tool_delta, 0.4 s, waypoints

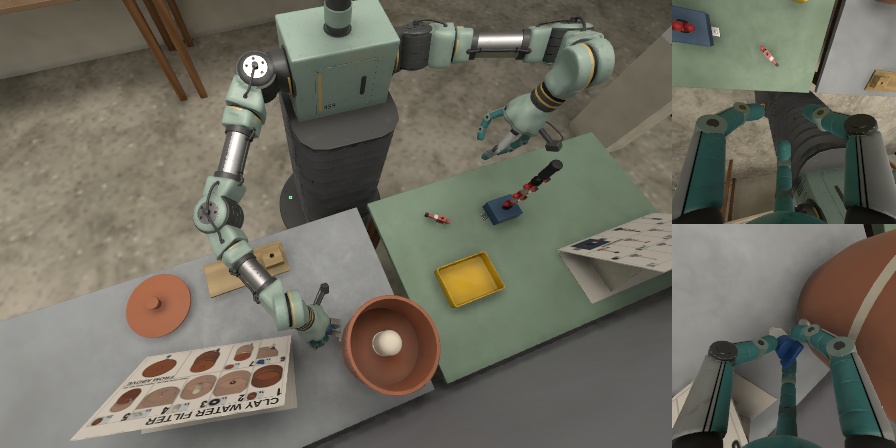R -4 916 63, 35 93 -11, 52 -29 -80, 25, tips 0 -17 145, 24 3 148, -12 15 145. L 403 634 478, -25 97 -4, -51 -16 -85, 52, tips 0 34 147, 29 -17 147, -29 -17 146. Base. Camera 1008, 2 92 39, 100 -3 0

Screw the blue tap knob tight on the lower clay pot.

R501501499499500500514t500488501i501510498m491499501 L500499500t500500500i500500500m500500500 B500500500
